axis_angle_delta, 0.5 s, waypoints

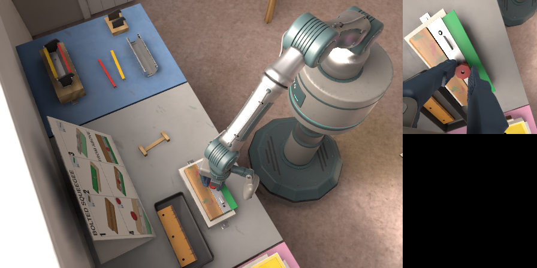R 544 392 911, 0 0 -100, -90 43 0, 28. Base. Camera 665 822 2111, -7 -46 -88, -99 12 1

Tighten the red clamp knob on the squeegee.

position: 1.5 0.8 0.0; rotation: 0.00 0.00 -1.00 65.2; gripper: 0.0
base: -0.1 -0.1 0.0
